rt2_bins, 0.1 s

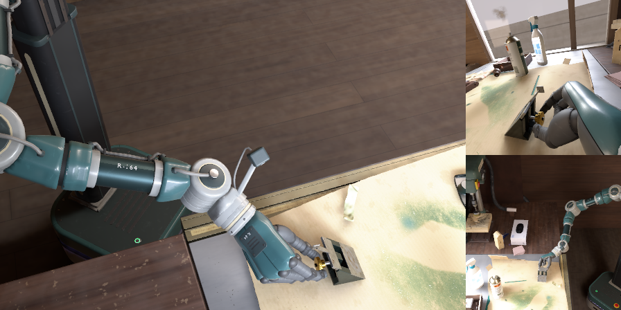R 680 -279 36, 70 37 -61, 59 -78 20, 10, tips 15 30 124, 15 64 125, 7 45 62, -10 43 56, -22 42 51. Camera 723 -685 810, -27 55 -79, 89 45 1

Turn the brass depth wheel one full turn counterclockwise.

0 127 127 128 113 117 128 255 128 128 128 128 128 128 128 128 128 128 128 128 128 128 128
